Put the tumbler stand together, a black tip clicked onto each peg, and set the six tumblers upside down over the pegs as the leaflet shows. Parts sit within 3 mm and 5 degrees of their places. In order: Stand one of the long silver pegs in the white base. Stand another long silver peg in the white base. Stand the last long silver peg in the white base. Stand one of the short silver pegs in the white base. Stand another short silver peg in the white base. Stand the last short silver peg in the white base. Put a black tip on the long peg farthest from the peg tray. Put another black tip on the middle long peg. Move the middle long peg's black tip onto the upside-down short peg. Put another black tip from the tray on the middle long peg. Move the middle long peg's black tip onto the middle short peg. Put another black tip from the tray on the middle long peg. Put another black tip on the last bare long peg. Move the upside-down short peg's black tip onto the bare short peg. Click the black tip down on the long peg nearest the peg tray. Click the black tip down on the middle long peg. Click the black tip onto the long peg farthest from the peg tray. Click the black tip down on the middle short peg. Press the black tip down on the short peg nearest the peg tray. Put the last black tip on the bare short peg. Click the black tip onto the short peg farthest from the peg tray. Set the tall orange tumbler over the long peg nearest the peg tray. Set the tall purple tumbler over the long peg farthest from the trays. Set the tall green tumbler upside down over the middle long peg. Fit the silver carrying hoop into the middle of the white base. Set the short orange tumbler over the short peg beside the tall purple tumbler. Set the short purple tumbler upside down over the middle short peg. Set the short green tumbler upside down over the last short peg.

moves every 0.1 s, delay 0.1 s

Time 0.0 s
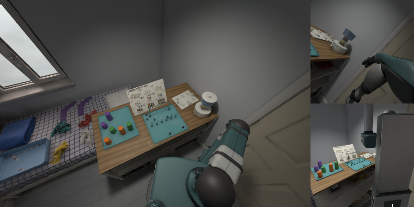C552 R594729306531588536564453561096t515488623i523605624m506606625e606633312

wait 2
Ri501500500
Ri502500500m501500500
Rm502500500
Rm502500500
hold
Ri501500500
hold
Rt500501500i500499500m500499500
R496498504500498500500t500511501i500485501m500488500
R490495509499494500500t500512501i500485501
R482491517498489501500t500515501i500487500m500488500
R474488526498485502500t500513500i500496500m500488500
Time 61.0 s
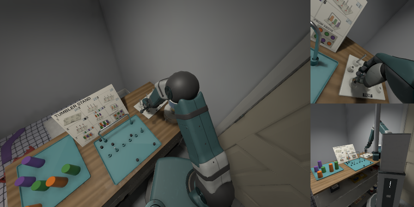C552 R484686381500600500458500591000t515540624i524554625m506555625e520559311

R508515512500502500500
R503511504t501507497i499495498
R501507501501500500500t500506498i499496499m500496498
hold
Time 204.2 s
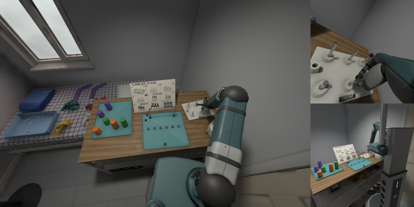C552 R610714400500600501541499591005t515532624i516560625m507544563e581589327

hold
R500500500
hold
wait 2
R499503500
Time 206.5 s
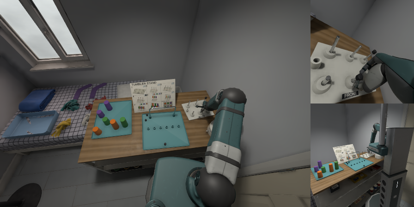C552 R610719399500600500541500591014t515526624i515568626m507542568e582592327

R500486500m500500502
R493480495500499500500m500500502
R482481485500498500500m500500502
R471483476500497500500m500500502
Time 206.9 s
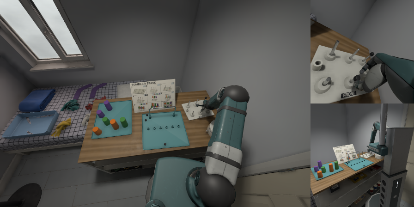C552 R608713398500600500540500592014t515526624i515568626m507543571e581588326

R463486469500496500500m500500502
R459489466500495500500m500500502
R458492465500495500500m500501502
R457496464499494501500
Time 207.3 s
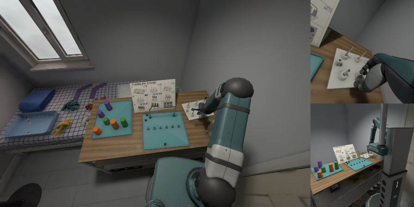C552 R593707385501600501534499594014t515526624i515568626m507542573e575575323

R457501464499494501500
R456505465499493500500
R457507466499492500500
R457509466499492501500
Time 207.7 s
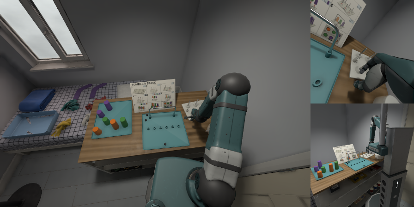C552 R573708367501600500523500597015t515526624i515568626m507543574e565569322

R457510465500492501500
R457510465500491501500
R457510465500490500500
R457511466499489500500
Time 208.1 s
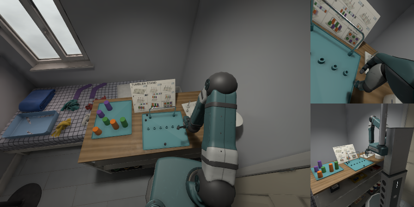C552 R557711354500600500512500599015t515526624i515568626m507543574e559570324

R457513465499488501500
R457515466500488501500
R457517466500487501500
R458517467499486500500
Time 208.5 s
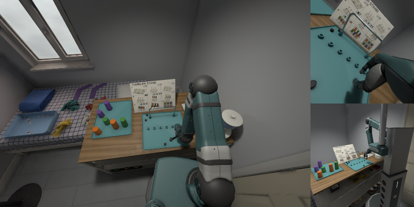C552 R538718338500600500492500600015t515526624i515568626m507543574e542579330

R460518468499485500500
R467516473500487500500
R476511481500491501500
R484506488500494501500
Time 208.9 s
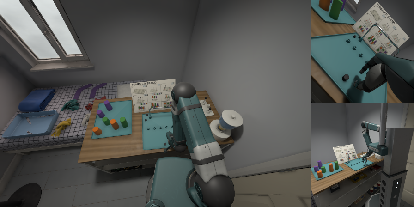C552 R526724327501600500475500597015t515526624i515568626m507543574e530588331

R491503493
R495502497
R498501499
hold
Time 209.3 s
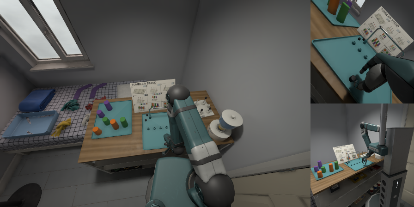C552 R522725325500600500471500596015t515526624i515568626m507543574e524591331

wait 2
R497508500500499500500
R496516500500498500500
R497518501
R499516500
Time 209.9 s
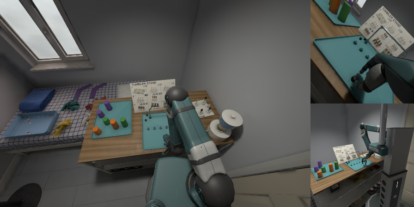C552 R521730325500600500470500595015t515526624i515568626m507543574e523596332

R500511500
R500506500
hold
hold
